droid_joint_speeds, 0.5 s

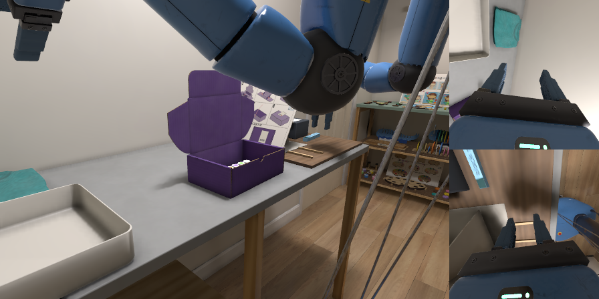R joints 30 0 102 -2 -98 -120, 400 -406 109, 4 -6 -100, -100 0 -4, 38. L joints 52 6 125 41 -88 -127, 477 481 364, 84 0 -54, 54 0 84, 70. Torso joints 819. Base. Camera -21 600 311, 64 -71 -28, -74 -67 0

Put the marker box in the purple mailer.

[0.17, 0.58, -0.77, -0.09, 0.21, -0.19, 0.59, 0.00, 0.00, 0.00, 0.00, 0.00, 0.00, 0.25, 0.000, 0.000, 0.000, 0.000]
